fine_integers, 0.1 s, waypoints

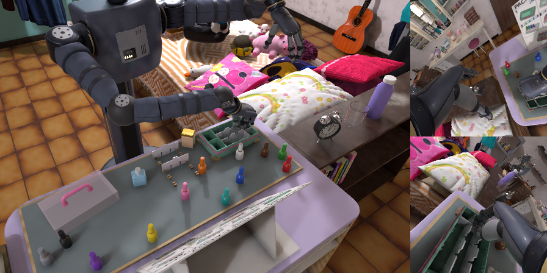R 527 181 61, 2 5 -100, 12 99 6, 2, tips 16 38 125, 24 55 126, 7 55 126, -10 43 56, -22 42 51. L 553 302 338, 0 0 -100, -100 0 0, 96, tips 15 12 123, 21 -106 124, 4 -106 125, -13 -107 122, -28 -104 102. Base. Camera 1075 -532 831, -53 51 -68, 67 74 3
52749,18103,6074,1848,31138,874,161,1552,3826,12483,2442,5509,12557,689,5465,12602,-1026,4311,5611,-2197,4197,5098,55260,30172,33845,22209,-22217,-11,9600,1508,1202,12308,2107,-10566,12423,400,-10620,12530,-1251,-10690,12154,-2811,-10437,10222,0,0,0

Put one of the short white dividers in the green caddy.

52723,18120,7267,1838,31044,859,1097,1552,3426,12483,2422,6165,12537,678,6037,12590,-1026,4111,5911,-2097,3997,5298,55295,30079,33832,22210,-22221,-7,9600,1508,1202,12308,2107,-10566,12423,400,-10619,12530,-1251,-10691,12154,-2811,-10437,10222,18,0,0
